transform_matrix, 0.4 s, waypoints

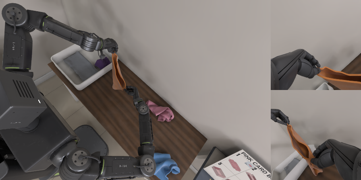R 517 -32 1003, -30 91 -30, 94 33 3, 0, tips 13 34 103, 18 46 105, 4 46 105, -11 42 102, -24 43 92. L 571 143 1174, 27 -1 -96, -96 5 -27, 0, tips 12 -35 103, 19 -47 105, 3 -47 104, -10 -42 102, -23 -44 91. Base. Camera 188 -304 1828, 40 24 -89, 70 -70 13
right matrix: -0.127 0.945 -0.303 0.517 0.271 0.327 0.905 -0.032 0.954 0.033 -0.297 1.003; gripper: 0.000; thumb: 0.013 0.034 0.103; index: 0.018 0.046 0.105; middle: 0.004 0.046 0.105; ring: -0.011 0.042 0.102; little: -0.024 0.043 0.092
left matrix: -0.051 -0.962 0.268 0.571 -0.999 0.050 -0.013 0.143 -0.001 -0.268 -0.963 1.174; gripper: 0.000; thumb: 0.012 -0.035 0.103; index: 0.019 -0.047 0.105; middle: 0.003 -0.047 0.104; ring: -0.010 -0.042 0.102; little: -0.023 -0.044 0.091
base: 0.000 0.000 0.000

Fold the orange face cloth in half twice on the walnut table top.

right matrix: -0.303 0.881 -0.364 0.536 0.371 0.461 0.807 -0.056 0.878 0.110 -0.466 1.022; thumb: 0.014 0.046 0.099; index: 0.018 0.039 0.102; middle: 0.003 0.044 0.104; little: -0.024 0.044 0.092
left matrix: -0.179 -0.907 0.380 0.585 -0.984 0.166 -0.067 0.141 -0.002 -0.386 -0.922 1.156; thumb: 0.015 -0.045 0.099; index: 0.017 -0.038 0.102; middle: 0.003 -0.046 0.104
